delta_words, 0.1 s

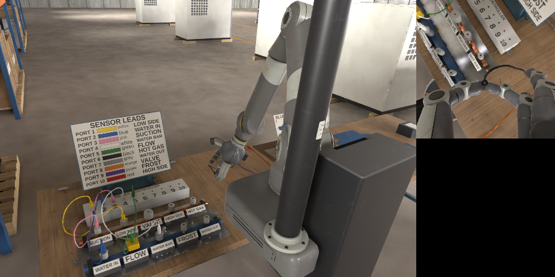R 61 702 1045, -41 91 6, 11 -2 99, 5, tips 0 -17 159, 30 94 177, 0 11 162, -30 95 177. Base. Camera 898, 1 45 89, 100 -3 0

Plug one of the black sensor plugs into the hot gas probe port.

R left 26 down 5 near 2 tipaway 1 tipleft 10 close 5t500517489i500499500m500472480r500499500 B500500500
